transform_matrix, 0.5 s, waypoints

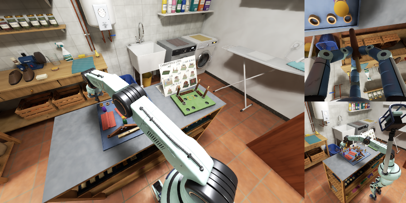R 757 273 150, 47 17 -87, 45 80 40, 13, tips 0 -14 146, 14 9 146, -11 6 145. Base. Camera 41 171 684, 60 -33 -73, -48 -87 0
matrix: -0.757 0.452 0.471 0.757 0.580 0.797 0.167 0.273 -0.300 0.400 -0.866 0.150; gripper: 0.013; thumb: 0.000 -0.014 0.146; index: 0.014 0.009 0.146; middle: -0.011 0.006 0.145
base: 0.000 0.000 0.000

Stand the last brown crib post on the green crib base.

matrix: -0.757 0.453 0.470 0.745 0.581 0.797 0.167 0.256 -0.299 0.400 -0.867 0.152; gripper: 0.000; thumb: 0.000 -0.009 0.143; index: 0.004 0.001 0.140; middle: -0.005 0.005 0.141
